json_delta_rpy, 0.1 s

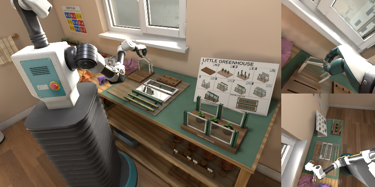R 646 -420 946, 23 -21 -95, 71 -63 31, 14, tips 15 32 124, 23 61 125, 6 61 125, -10 40 66, -21 39 59. Base. Camera -773 -498 1555, 81 8 -58, 1 -99 -13

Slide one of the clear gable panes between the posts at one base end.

{"arm": {"position": {"x": -0.5, "y": 0.1, "z": -8.7}}}
